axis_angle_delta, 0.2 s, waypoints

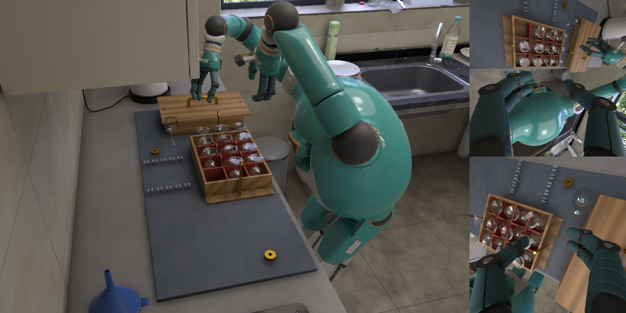R 446 -178 192, 27 38 -88, 40 -88 -26, 59, tips 0 -39 146, 12 37 147, -12 38 146. L 359 134 368, 5 -50 -87, 9 -86 50, 48, tips 0 33 145, 12 -32 146, -12 -32 147. Base. Camera 658 1084 828, -21 -80 -57, -97 24 2

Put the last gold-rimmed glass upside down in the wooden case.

right position: 2.4 -1.9 0.1; rotation: 0.15 -0.40 0.91 16.0; gripper: 6.0; thumb: 0.0 0.0 0.0; index: 0.0 0.1 0.0; middle: 0.0 0.0 0.0
left position: 0.0 0.0 -0.1; rotation: 0.59 0.80 0.08 0.1; gripper: 4.8; thumb: 0.0 0.0 0.0; index: 0.0 0.0 0.0; middle: 0.0 0.1 0.0
base: 0.0 0.0 0.0
